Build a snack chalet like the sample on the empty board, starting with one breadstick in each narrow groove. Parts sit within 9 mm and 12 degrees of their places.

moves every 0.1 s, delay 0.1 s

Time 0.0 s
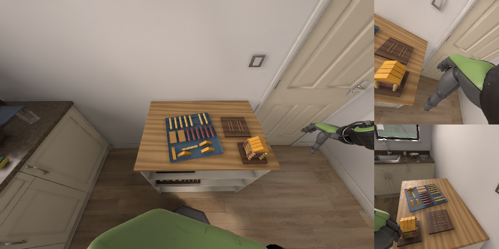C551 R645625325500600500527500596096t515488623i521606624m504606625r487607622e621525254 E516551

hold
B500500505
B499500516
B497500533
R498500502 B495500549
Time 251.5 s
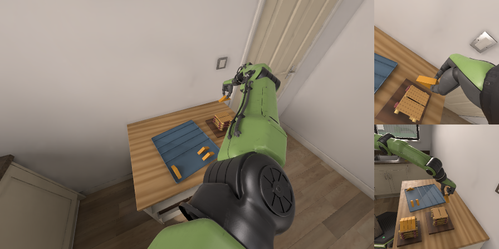C546 R569619429500600497459503591007t516530625i516561626m507545564r490542558e563553342 E448546

R500525500e500523500
R500523500e500523500
R500522500t500508498e500523500
R500522500e499523500
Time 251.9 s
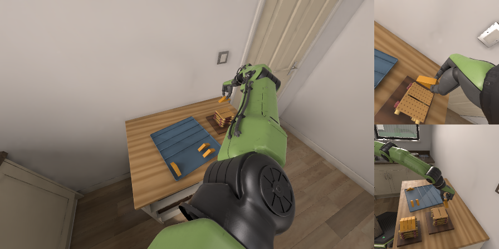C546 R569620428500600497459503591007t516530625i516561626m507545564r490542558e563553342 E448546

R500523500e500523500
R500523500e499523500
R500519500e499522501
R500512500e498517501
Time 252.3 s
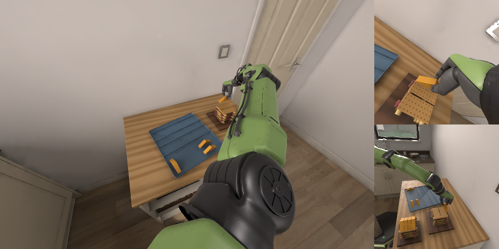C546 R569620428500600497459503591007t516530625i516561626m507545564r490542558e563553342 E448546

Re498508501
hold
R499499499
hold
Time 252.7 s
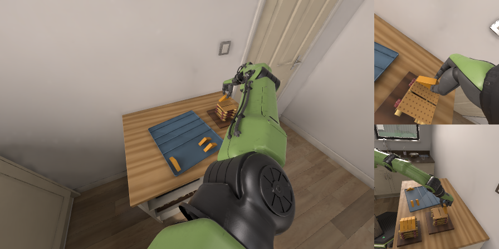C546 R569619429500600497459503591007t516530625i516561626m507545564r490542558e563553342 E448546

hold
R501506499501501501500
R502512499502502501500
R502513499502502501500
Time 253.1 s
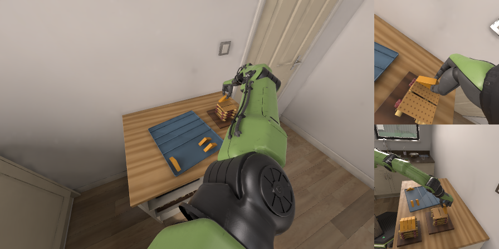C546 R569621428499600497460502591007t516530625i516561626m507545564r490542558e563553341 E448546

R500510499502501500500
R500507500501500499500
R499505500
hold
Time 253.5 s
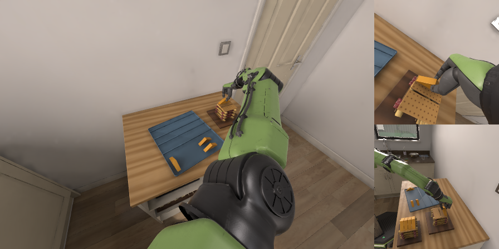C546 R570625428499600500461500592007t516530625i516561626m507545564r490542558e565554341 E448546

hold
R500500500500500500500
hold
Rt500506498i501493498
Rt500502500i500498500
Rt500499500i500501500
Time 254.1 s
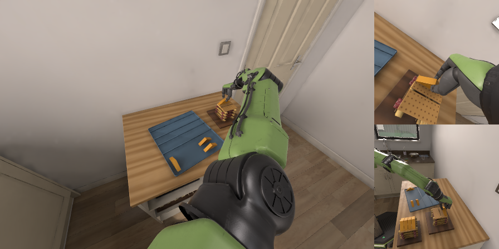C546 R570625428500600500461500592008t515530624i516561626m507545564r490542558e565554341 E448546

Rt500498500i500502500
Rt500497500i500503500
Rt500496500i499504500
Ri499505500m500500502r500499504
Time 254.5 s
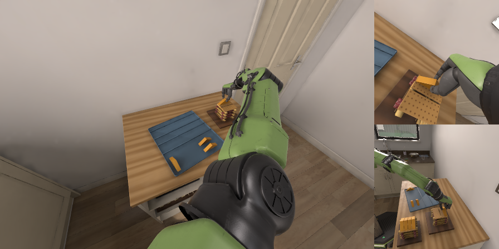C546 R570625428500600500461500592012t515527625i516564626m507545564r490542558e565554341 E448546

Rt500500499i500503499m500497505r500499505
Rt500501500i500501499m500499504r500499505
Rr500499504
Rm499500502r500499503
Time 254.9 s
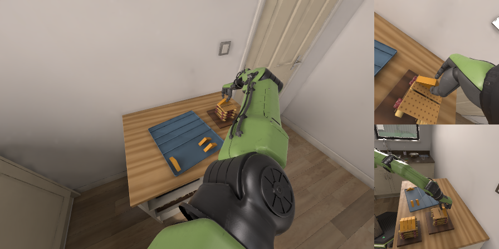C546 R570625428500600500461500592014t515526624i515567625m507543569r490541563e565554341 E448546

Rm499500502
Rm500500502r500500501
Rm500500502r500500501
Rm500500502
R500499500m500500502
R500495500m500500502e500497500
R500488500m500500502e500489500
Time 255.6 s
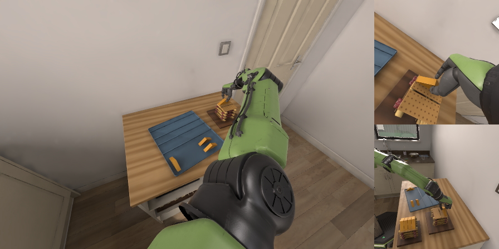C546 R570625428500600500461500592014t515526625i515568625m506543572r490540566e565554341 E448546

R500480499e500482500
R500474499m500501501e499477500
R500472499e499476501
R499473499e499476500
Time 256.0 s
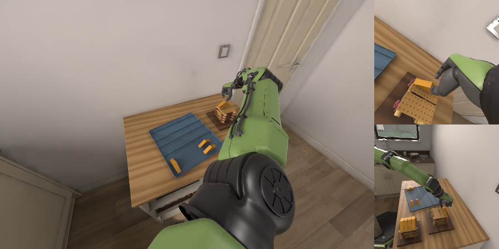C546 R570624429499600500461500592014t515526625i515568625m506543574r490540566e565554341 E448546

R499475499e499477500
R500476499e500477500
R500476499e500477500
R500478499e500477500
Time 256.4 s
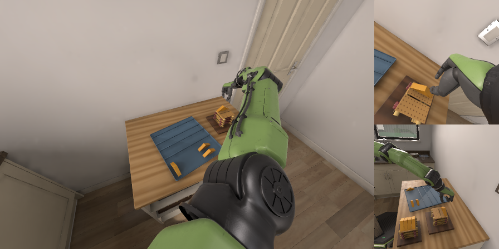C546 R570623429499600499461500592014t515526625i515568625m506544574r490540566e565554341 E448546

R499484499e501479499
R499492499e501488499
hold
hold
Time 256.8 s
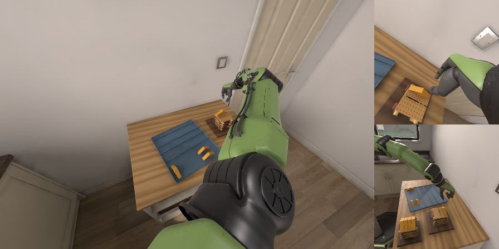C546 R570625428500600500461500592014t515526625i515568625m506544574r490540566e565554341 E448546

hold
R500499500
hold
B493500500
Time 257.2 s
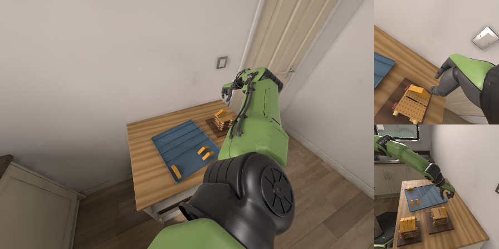C546 R570625428500600500461500592014t515526625i515568625m506544574r490540566e565554341 E448546

B479500500
B463500500
B451500500
B447500500
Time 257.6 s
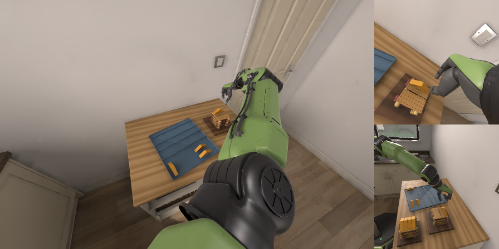C546 R570625428500600499461501592014t515526625i515568625m506544574r490540566e564554341 E448546

B450500500
B460500500
B476500500
hold
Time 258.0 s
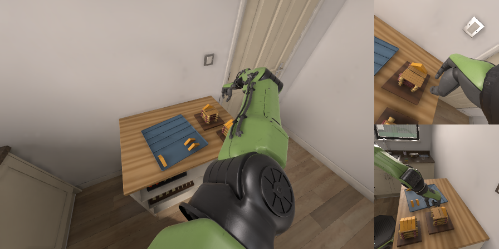C546 R569625429499600500461500592014t515526625i515568625m506544574r490540566e563554343 E448546

hold
hold
hold
hold
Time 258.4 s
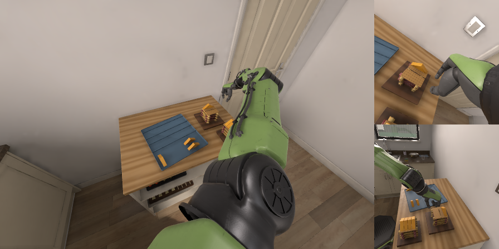C546 R570625428500600500461500592014t515526625i515568625m506544574r490540566e566554340 E448546

hold
hold
hold
R500513500504499499500t500497500i500503500
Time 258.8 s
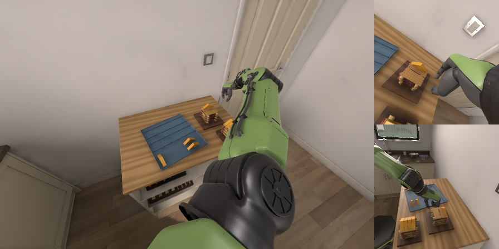C546 R570625428500600500461500592014t515526625i515568625m506544574r490540566e565554341 E448546

R501527497508498497500
R499539493510498496500i500502500
R494543490512498495500
R487544486512498493500
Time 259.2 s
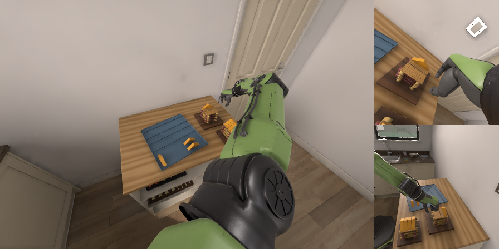C546 R569637427504599511459492591018t515523625i515570625m506544574r490540566e569556339 E448546

R481541483512498492500
R475536480511499492500
R471531476509500492500
R466525474508500491500
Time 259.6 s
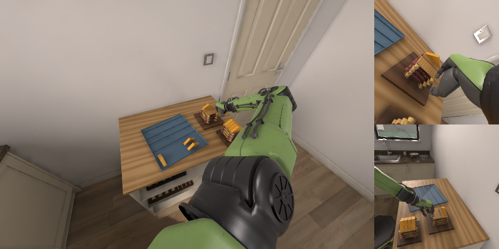C546 R561653420514595527455482588019t515523625i515570625m506544574r490540566e577564333 E448546

R463519472507500491500
R459513469506500491500
R458507467504500491500
R458500465503500491500
